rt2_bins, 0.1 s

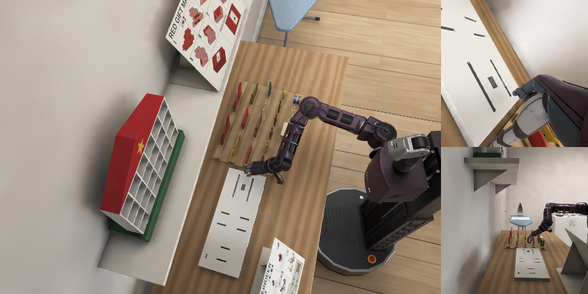R 582 -116 78, 8 -17 -98, 100 2 8, 75, tips 13 -6 104, 17 80 107, 3 84 105, -11 85 102, -23 85 87. Base. Camera 618 535 1794, 7 -42 -90, -100 1 -8

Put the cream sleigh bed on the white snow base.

0 116 111 133 130 129 121 28 128 128 128 127 128 128 128 128 128 128 128 128 128 128 128 128 128 128
